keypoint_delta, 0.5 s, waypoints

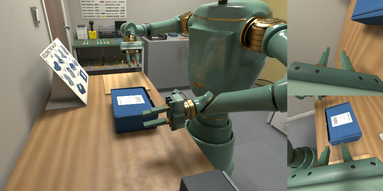R -49 281 884, 16 71 -69, -97 0 -22, 33. L 13 329 462, -97 14 -21, 14 99 3, 33. Base. Camera 1258, 0 47 88, 100 -1 0

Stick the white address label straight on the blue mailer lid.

done
